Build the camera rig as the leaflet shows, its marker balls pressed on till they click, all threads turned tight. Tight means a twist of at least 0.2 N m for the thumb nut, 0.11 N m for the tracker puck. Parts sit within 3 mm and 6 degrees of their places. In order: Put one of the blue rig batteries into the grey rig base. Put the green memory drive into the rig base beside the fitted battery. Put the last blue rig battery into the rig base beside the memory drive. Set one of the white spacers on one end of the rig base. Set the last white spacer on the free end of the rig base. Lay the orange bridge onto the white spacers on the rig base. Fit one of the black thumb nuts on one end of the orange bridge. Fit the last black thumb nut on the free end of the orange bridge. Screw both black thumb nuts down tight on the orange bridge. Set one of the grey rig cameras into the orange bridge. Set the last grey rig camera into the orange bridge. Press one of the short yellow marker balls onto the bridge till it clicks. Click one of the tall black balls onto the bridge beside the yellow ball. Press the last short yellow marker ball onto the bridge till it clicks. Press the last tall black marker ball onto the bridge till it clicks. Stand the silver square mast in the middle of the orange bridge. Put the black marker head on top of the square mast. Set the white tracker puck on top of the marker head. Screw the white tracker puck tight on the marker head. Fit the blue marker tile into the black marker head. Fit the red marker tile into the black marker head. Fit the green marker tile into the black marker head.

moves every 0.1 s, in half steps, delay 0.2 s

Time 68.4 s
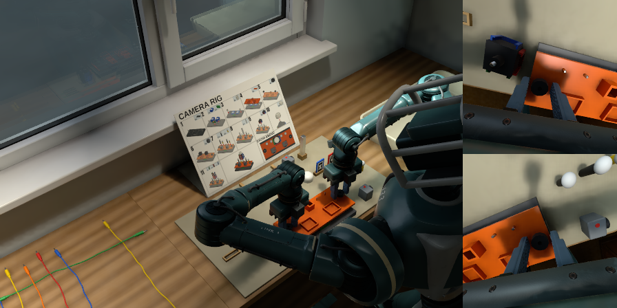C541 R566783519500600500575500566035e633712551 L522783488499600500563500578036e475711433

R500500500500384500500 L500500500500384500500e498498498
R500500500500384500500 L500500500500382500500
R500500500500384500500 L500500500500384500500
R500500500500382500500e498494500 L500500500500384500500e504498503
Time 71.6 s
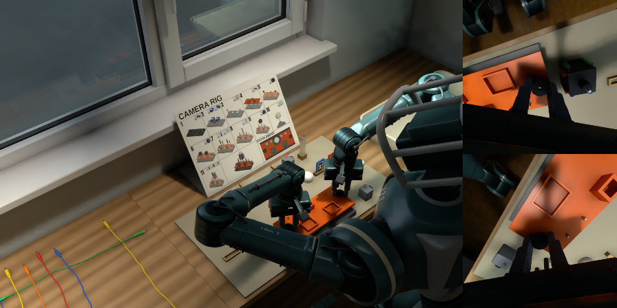C541 R567783519500600501404500528025e633711551 L522783487499600501401499512026e475711432

R498502498500616502500 L500500500500618500500
R498502500500616502500 L502500500500616500500e502496502
R498502500500618502500 L502500500500616500500
R498502500500616500500e498496500 L502500500500616500500
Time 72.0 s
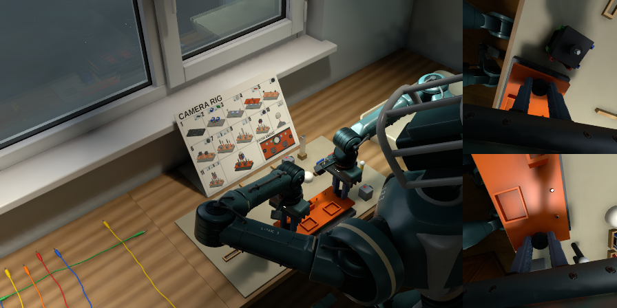C541 R567783519500600501460499592025e633712551 L522783488499600501445499583026e475711432

R498502500500616500500 L502500500500618500500e502498502
R498502500500616502500 L502500500500618500500
R498502500500616502500 L502502500500616500500
R498502500500618500500 L502502500498616500500e500500502
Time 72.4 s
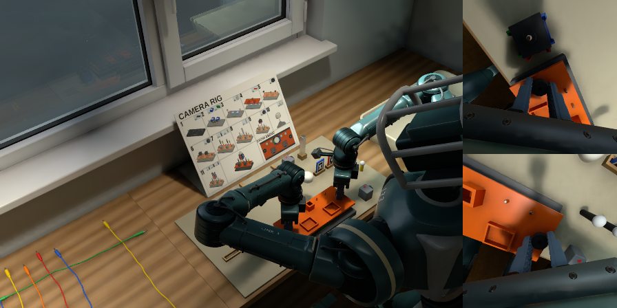C541 R567783519500600500544500590025e633711550 L522783488499600501528499596026e475710432

R500502500500618500500 L500502500498618500500
R500502500500616502500 L500502500500618500500e502496502
R500502500500616500500 L500502500500616500500
R500502500500610500500e500498500 L500502498500608500500
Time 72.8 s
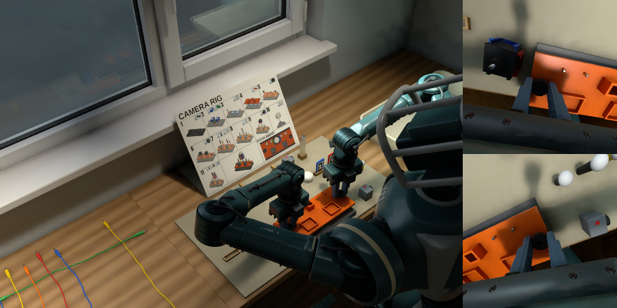C541 R566783519500600500597500524024e633712551 L522783488499600501592500540026e475710433

R500502500500570502500 L500502500500570500500
R500502500500524500500
hold
hold
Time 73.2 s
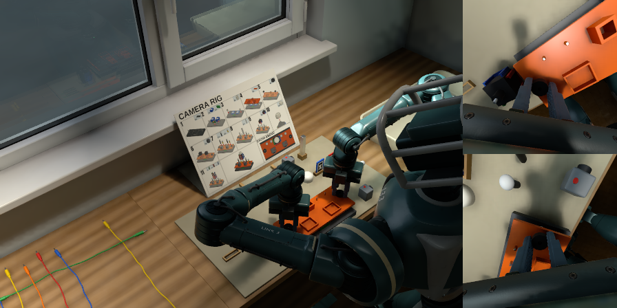C541 R567783519500600500592500462024e633711551 L522783488499600501598501478026e475711433

R498502500500500500512 L500500500500500500510
hold
hold
R500500500 L500500500
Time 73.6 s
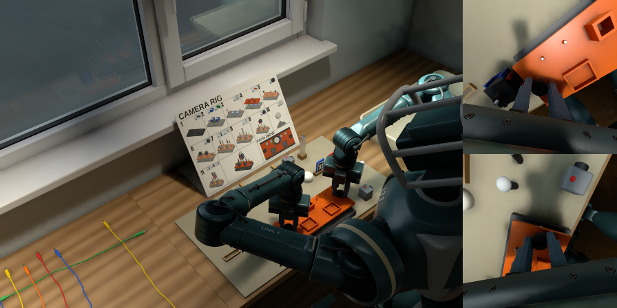C541 R566783519500600500592500461029e633712551 L522783488499600501597501478034e475711433

R502498500500492500500 L500500500500492500500
R500498500500450500500 L500500500500452500500
R500500500500408500500 L500500500500408500500e500496500
R500502500500388500500 L500500500500386500500
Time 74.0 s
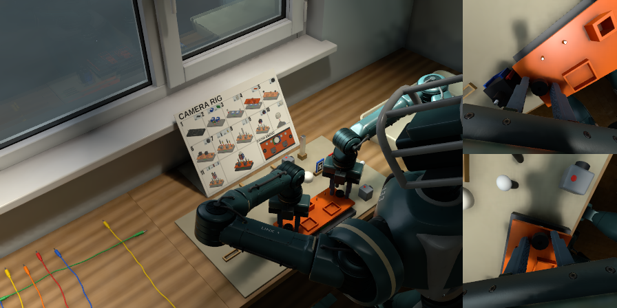C541 R566783519500600500595500468036e633712551 L522783488499600501599501484036e475711433

R500500500500384500500 L500500500500384500500
R500500500500382500500 L500502500500382500500e500500500
R500500500500382500500 L500500500500382500500
R500500500500384500500e502492500 L500500500500384500500
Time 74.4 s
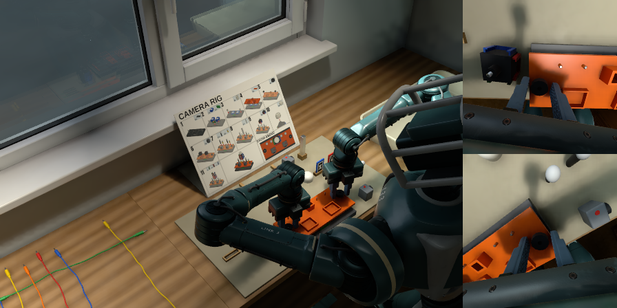C541 R566783519500600500588500548036e633712551 L522783488500600501578500562036e475711433

R500500500500384500500 L500500500500384500500
R498500500500384500500 L500500500500384500500e500496500
R500500500500384500500 L500500500500384500500
R500500500500382500500 L500500500498384500500
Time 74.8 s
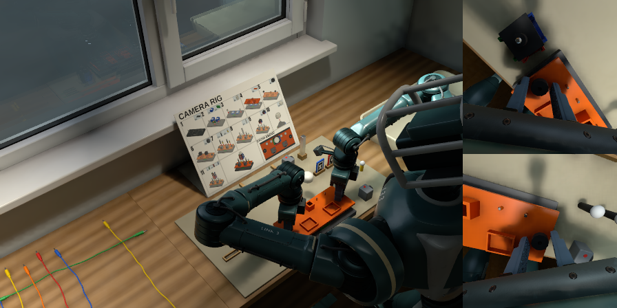C541 R566783519500600500520500598036e633711551 L522783488500600501502499600036e475711432

R500500500500382500500 L500500498498382500500e502500502
R500500500500384500500 L500500500500384502500
R500500500500384500500e500496500 L500500500500384502500
R500500500500384500500 L500500500500384500500
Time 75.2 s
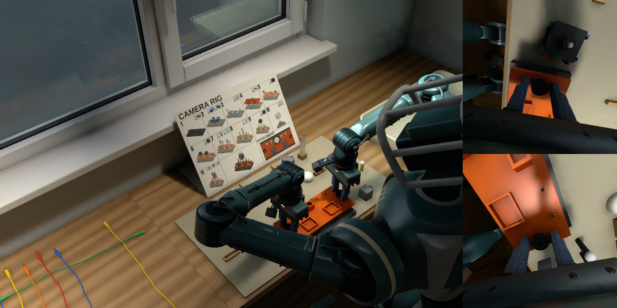C541 R566783519500600500429500570036e633712551 L522783488499600500418499557036e475711433

R500500500500382500500 L500500500500382500500e498500498
R500500500500384500500 L500500500500384500500
R500500500500384500500 L500500500500384500500
R500500500500384500500e498494500 L500500500500382500500e498498498
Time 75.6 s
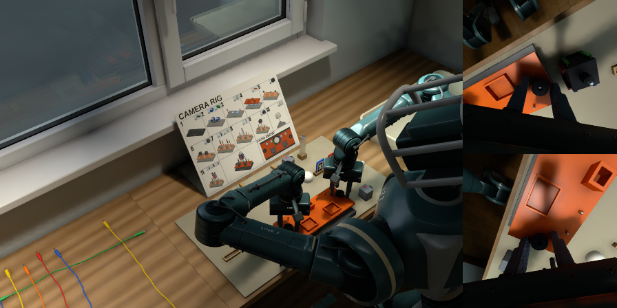C541 R566783519500600500400500502036e633712551 L522783488499600500401499486036e475711433

R500500500500384500500 L500500500500384500500
R500500500500382500500 L500500500500382500500
R500500500500384500500 L500502500500384500500e498498498
R500500502500384500500 L500500500500384500500
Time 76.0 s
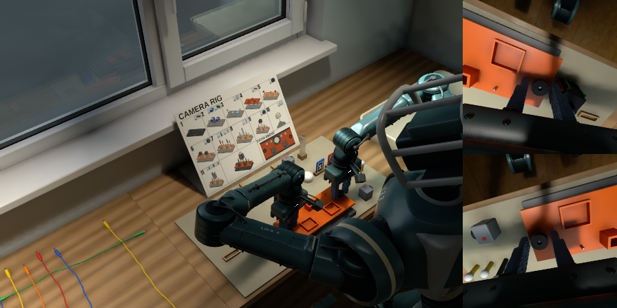C541 R566783519499600500434500425036e633711551 L522783488500600500447500415036e475712432

R500500500502390500477 L500498500500390502478
R500500500502430500500 L500500500500430500500
R500500500500476500500 L500500500500476500500
L500500500
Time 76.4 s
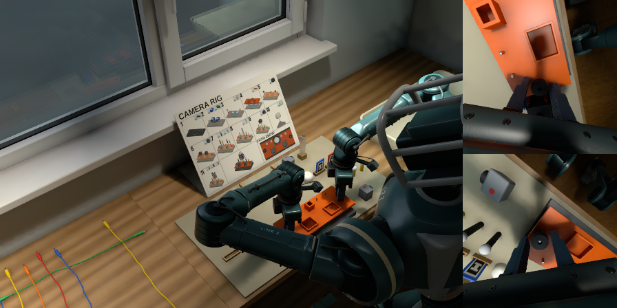C541 R566783519499600500508500400031e633712551 L522783488499600500525500403031e475712433

R500500500500508500500 L500500500500508500500
R500500500500548500500e496492499 L500500500500548500500e504494503
R500500500500592500500 L500500500500592500500
R500500500498614500500 L500500500500614500500
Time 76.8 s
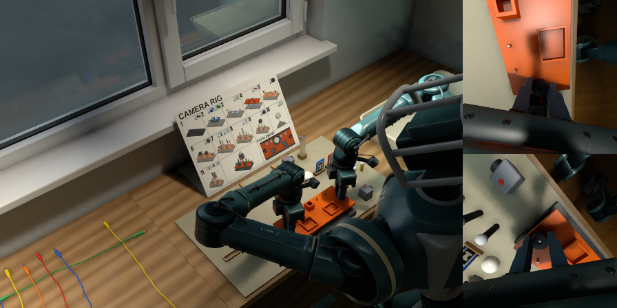C541 R566783519499600500507500400025e633711551 L522783488500600500524500403025e475711433

R500500498498616500500 L500500500500616500500e500498500
R500500498500616500500 L500500500500616500500
R500500498500616500500e498498500 L500500500500618500500
R500500498500616500500 L500500500500616500500
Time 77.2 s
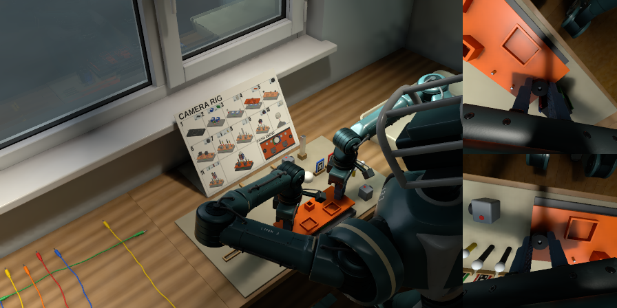C541 R566783519500600500431500428025e633712551 L522783488499600500444500417025e475711433

R500500498500618500500 L500500500500618500500e500496500
R500500498500616500500 L500500500500616500500
R498500498500612502500e502498500 L500500500500612500500
R498500498500584502500 L500500500500584500500
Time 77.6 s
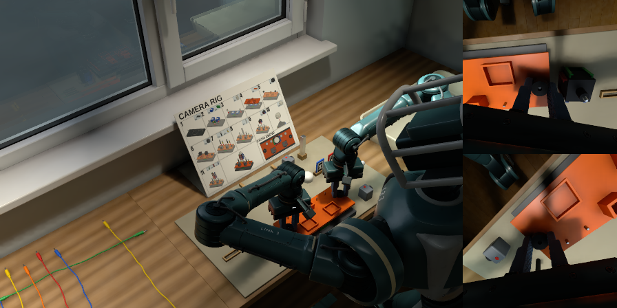C541 R566783519500600500400500507025e633712551 L522783487499600501401499490025e475711433

R498500498500554500500 L500500500500554500500
R498500498500542502500 L500500500500542500500
R498500498500538502500 L500500500498540500500
R498500498500538500500 L500500500498538500500e503494505
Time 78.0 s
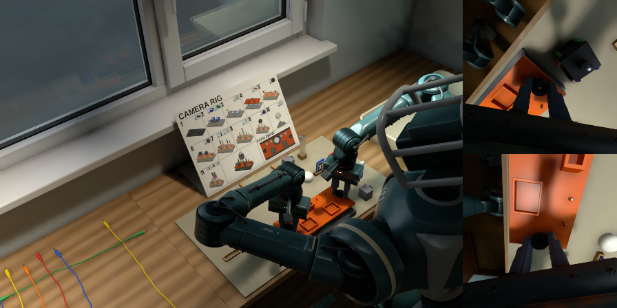C541 R567783519500600500420500559025e633712551 L522783487499600501410499544025e475711432

R498500498500544500500 L500500500500542498500
R498500498500570502500e502496500 L500500500500570498500
R498500500500598502500 L500502500500600500500
R498500500500614500500 L502502500500614500500
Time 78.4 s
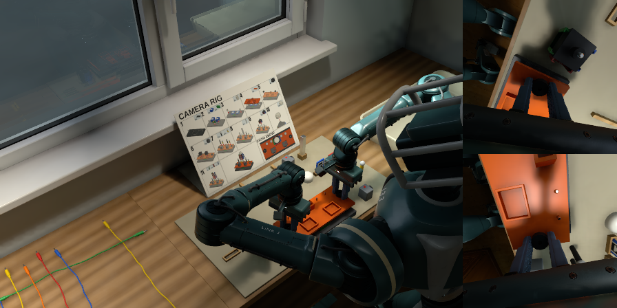C541 R567783519500600500444500583025e633712551 L522783488499600501430499571025e475711432

R498500500500616500500 L500502500500616500500e500498500
R498500500500616500500 L500502500500616500500
R498500500500616500500e500494500 L500502500500616500500
R498500500500618500500 L502502500500618500500
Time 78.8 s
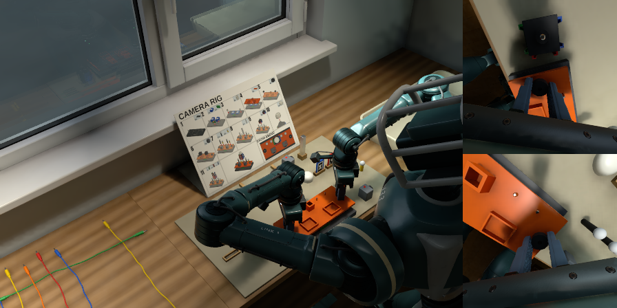C541 R567783519500600500524500597025e633712551 L522783488499600501507499600025e475710433

R498500500500616500500 L502502500498616500500e500500502
R498500500500616500500 L500502500498616500500
R498500500500618500500 L500502500500618500500e500498500
R500500502500618500500 L500502500500618500500
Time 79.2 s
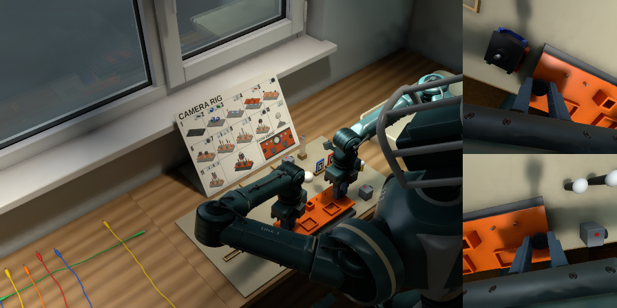C541 R567783519500600500589500545025e633712551 L522783488499600501580500560025e475711433

R500500502500610500500 L500502500500610500500
R500500500500570500500 L500502500500570500500e500498500
hold
hold
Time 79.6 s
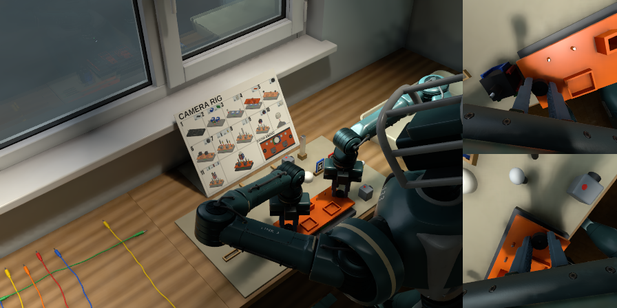C541 R566783519500600500594500466025e633713551 L522784488499600501598501482025e475711433

hold
R500500500500500500510 L500502500500500500511
hold
hold
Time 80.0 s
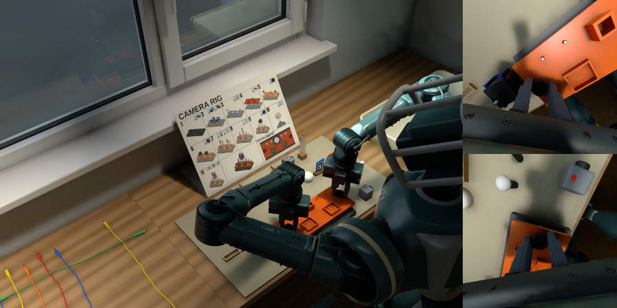C541 R566783519500600500592500462025e633713551 L522784488499600501597501478026e475710433

L500500500
hold
hold
R500500500500474500500 L500500500500474500500
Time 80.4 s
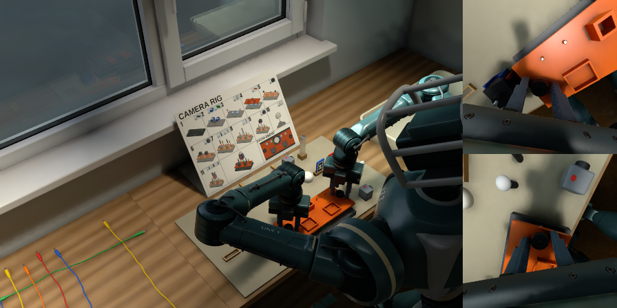C541 R566783519499600500592500462035e633713551 L522784488499600501598501478036e475710433

R500500500500428500500e498494500 L500500500500428500500
R500502500500396500500 L500500500500394500500
R500500500502386500500 L500500500500384500500e498498498
R500500500500382500500 L500500500500382500500
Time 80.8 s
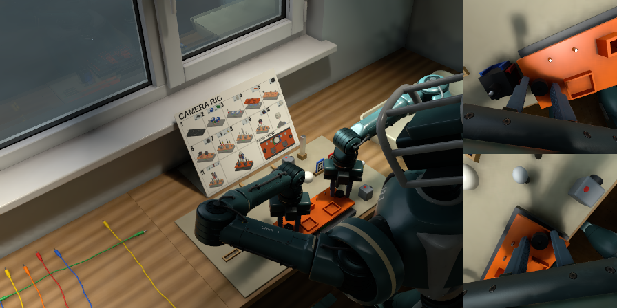C541 R566783519500600500600500506035e633712551 L522784488499600501597501523036e475711433

R500500500500382500500e500494500 L500498500500384500500
R500500500500384500500 L500500500500384500500
R498500500500382500500 L500500500500382500500e498498498
R498500500500382500500 L500500500500382500500
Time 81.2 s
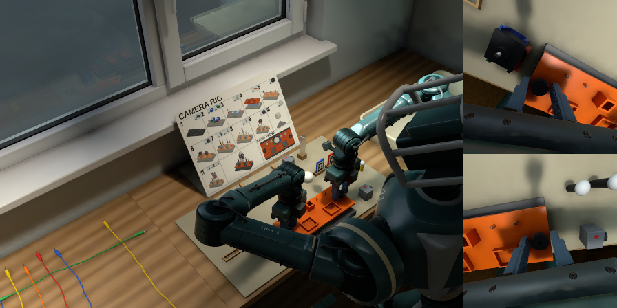C541 R566783519500600500550500586035e633712551 L522784488499600501535500594036e475711433

R500500502500384500500 L500500500500384500500
R500500500500384500500e502496500 L500500500500384500500e500498500
R500500500500384500500 L500500500500384500500
R500498500500382500500 L500500500500382500500
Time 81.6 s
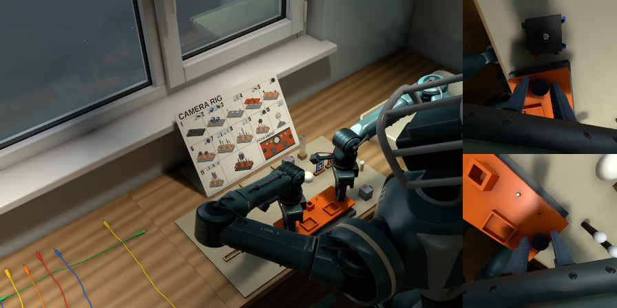C541 R566784519500600500477500597035e633712551 L522784488499600501460499592036e475711432

R500500500500382500500 L500500500498384500500e502500502
R500500500500384500500e500496500 L500500500498384500500
R500500500500384500500 L500500500500384500500
R500500500500382500500 L500500500500382500500
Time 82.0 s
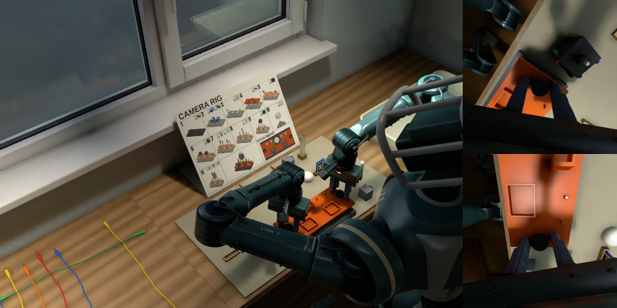C541 R566784519500600500411500545035e633712550 L522784488499600500404499529036e476711433

R500502500500384500500 L500500500500382500500
R502500500500384500500e500496500 L500500500500382500500e502498500
R502500500500384500500 L500500498500384500500
R500500500500384500500 L500500500500384500500
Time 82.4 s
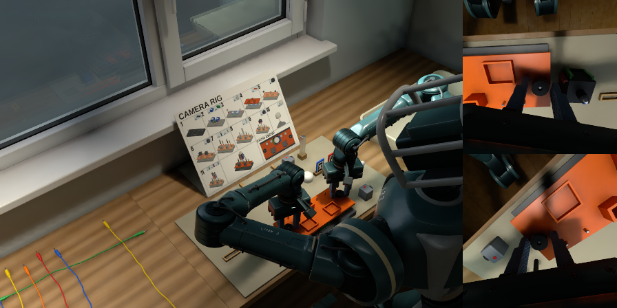C541 R566784519500600500408500460035e633712551 L522784488500600500417500444036e475711433

R500500500500382500500 L500500500500384500500
R500500500500384500500e498496500 L500500500500384502500e502498502
R500500500500382500500 L500500500500382502500
R500500500500410500478 L500500500500410500477
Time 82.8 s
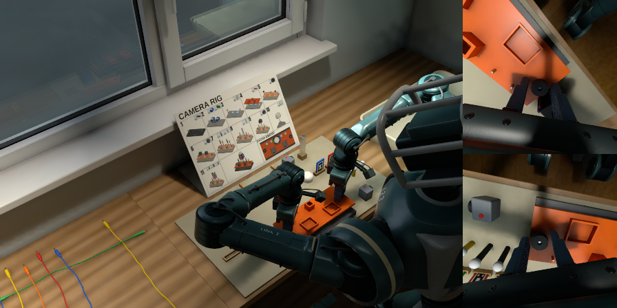C541 R567784519499600500472500404035e633711551 L522784487499600500489500401036e475711433

R500500500500456500500 L500500500500456500500
hold
hold
hold
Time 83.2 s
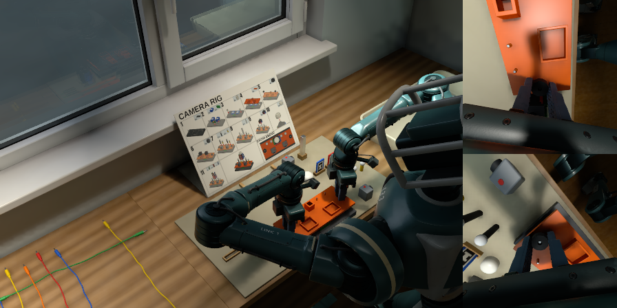C541 R567784519499600500513500401025e633711551 L522784488499600500530501405024e475712433

hold
R500500500500524500500 L500500500500524498500
R500500500500566500500 L500500500500566498500e502492500
R500500500500598500500e498496500 L500500500500596500500
R500500500500606500500 L500500500500606500500
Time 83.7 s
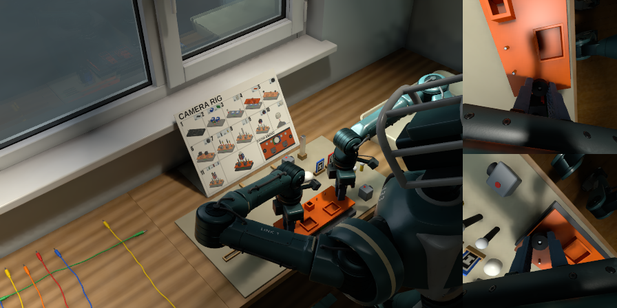C541 R567784519499600500490500400025e633712551 L522784488499600500508500400024e475711433

R500500500500606500500 L500500500500608500500
R500500500500608500500 L500500500500608500500
R498500500500608500500e498498500 L500500500500606500500
R498500500500608500500 L500500500500608500500
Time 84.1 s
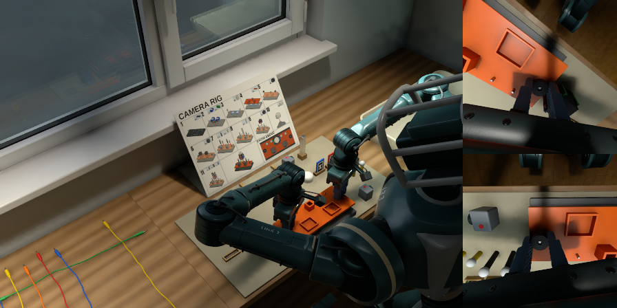C541 R566784519500600500422500437025e633712551 L522784488499600501434500425024e475711433

R498500500500606500500 L500500500500608500500e500496500
R498500500500608500500 L500500500500608500500
R498500500500608500500 L500500500500606500500
R498500500500606500500e500498500 L500500500500606500500e502498502
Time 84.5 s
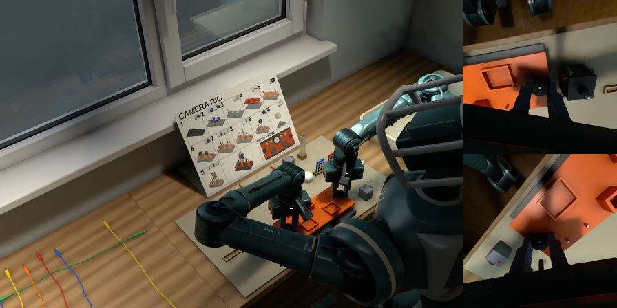C541 R566784519500600501401500513025e633712551 L522784488499600501400499496024e475711433

R498500500500606500500 L500500500500608500500
R498500500500608500500 L500500500498610500500
R498500500500608500500e502500500 L500500500498608500500e500498502
R498500500500608502500 L500500500500608500500
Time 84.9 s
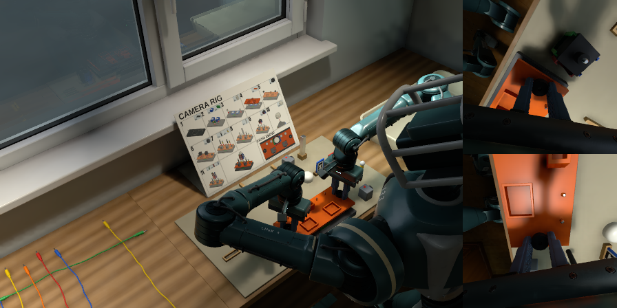C541 R566784519500600501440500580025e633712551 L522784488499600501428499569024e475711432

R498500500500596502500 L500500500500596500500
R498500500500576500500 L500500500500576500500
R498500500500562500500e500496500 L500500500500562500500e502494502
R498500500500558500500 L500500500500558500500
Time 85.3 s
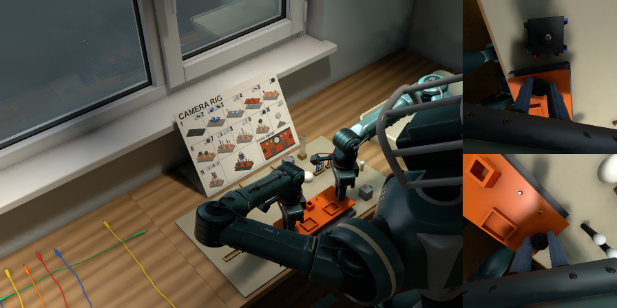C541 R566784519500600500511500599025e633712551 L522784488499600501495499600024e475711432

R498500500500556502500 L500500500500556500500
R498500500500558502500 L500500500500556500500
R498500500500556500500 L500500500500556500500
R498500500500556500500 L500500500500556500500
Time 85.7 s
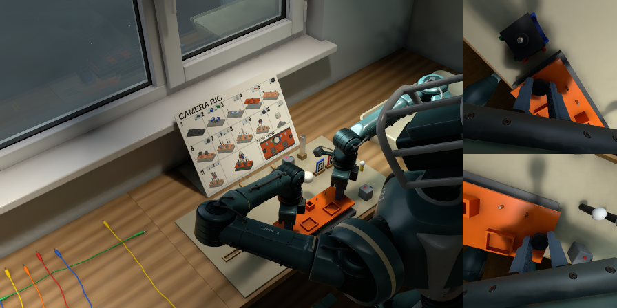C541 R566784519500600500547500588025e633712551 L522784488499600501531499595024e475711433

R498500500500558500500e500496500 L500500500500556500500e502494502
R498500500500558500500 L500500500500558500500
R498500500500556500500 L500500502500558500500
R498500500500556500500 L500500500500556500500
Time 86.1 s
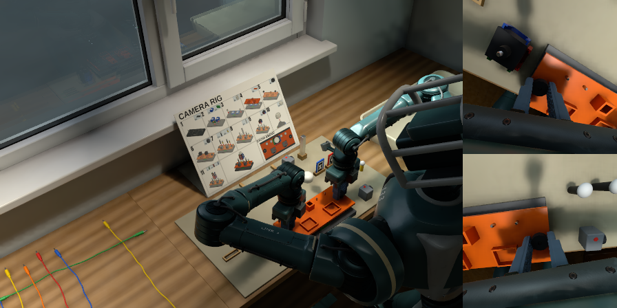C541 R566784519500600500583500556025e633712551 L522784488499600501572500570024e475710433

R498500500500556500500 L500500500500556500500
R498500500500556500500 L500500500500558500500
R500500500500488500500 L500500500500488500500
hold
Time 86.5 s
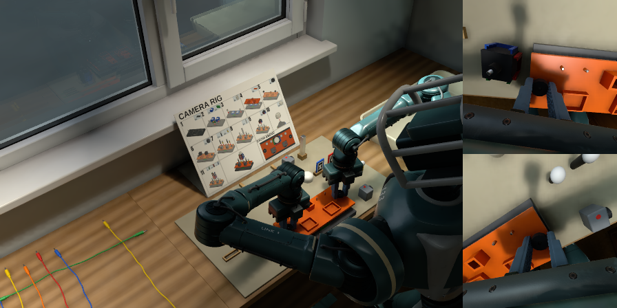C541 R566784519500600500597500523025e633713551 L522784488499600501592500540024e475711432

hold
hold
hold
R500500500500520500500 L500500500500518500500
R500500500500536500500 L500500500500534500500e500496500
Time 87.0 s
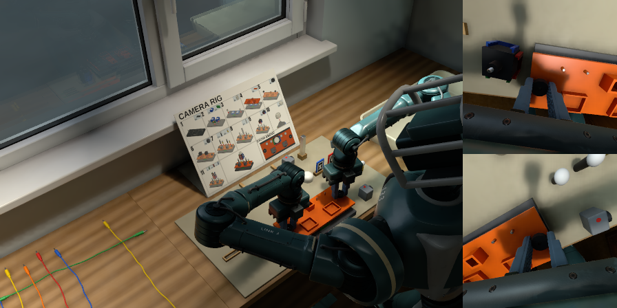C541 R566784519500600500592500538025e633713551 L522784488499600501584500554024e475712432

R500500500500526500500 L500500500500528500500
R500500500500510500500
hold
hold
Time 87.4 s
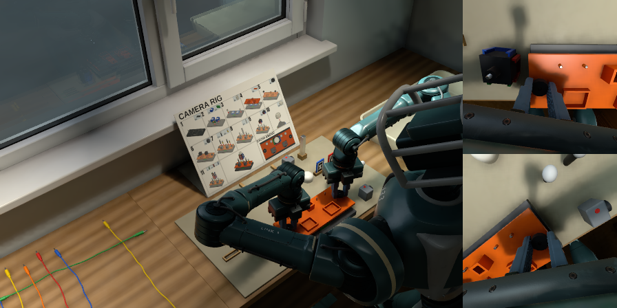C541 R566784519500600500598500522024e633713551 L522784488499600501592500540024e475711432

R500500500500516500500
R500500500500532500500
R500500500500538500500e500494500
R500500500500538500500
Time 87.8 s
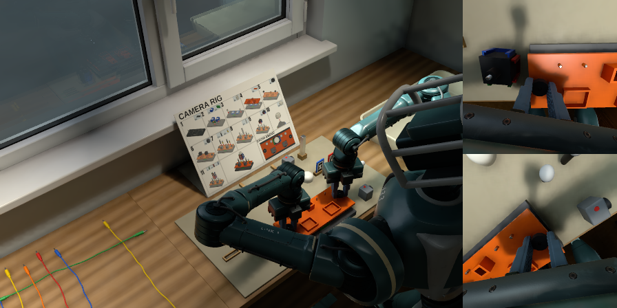C541 R566784519500600500599500513024e633713551 L522784488499600501592500539024e475711432

R500500500500524500500
L500500500500502500500
hold
hold
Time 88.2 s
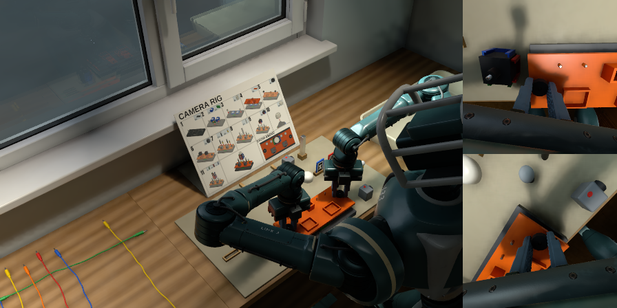C541 R566784519500600500600500493024e633713551 L522784488499600501592500539024e475711433

R500500500500516500500
R500500500500526500500
R500500500500520500500
hold
